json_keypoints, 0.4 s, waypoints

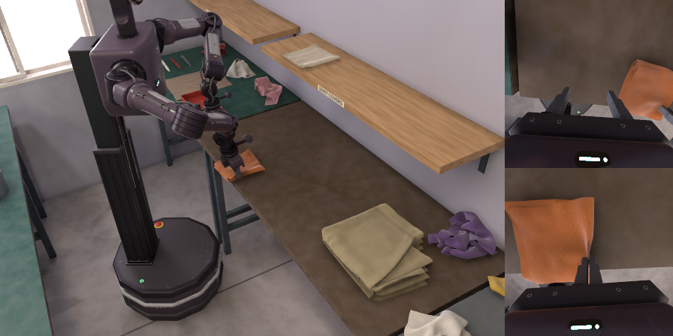R 408 -103 24, 15 15 -98, 51 -86 -6, 3. L 311 140 69, 11 -9 -99, 60 -79 14, 70. Base. Camera 621 -1616 1176, -8 80 -59, 100 5 -7
{"right": {"points": [389.3, -121.7, 141.4, 401.7, -93.4, 24.8, 413.4, -113.1, 23.6]}, "left": {"points": [297.1, 150.8, 187.8, 337.9, 104.5, 75.6, 283.7, 175.1, 62.7]}, "base": [0.0, 0.0, 0.000]}

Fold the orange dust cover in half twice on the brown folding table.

{"right": {"points": [391.3, -124.6, 138.3, 404.4, -97.6, 21.7, 414.8, -115.1, 20.5]}, "left": {"points": [297.2, 151.0, 187.8, 338.1, 104.6, 75.5, 283.8, 175.2, 62.7]}, "base": [0.1, -0.1, 0.000]}
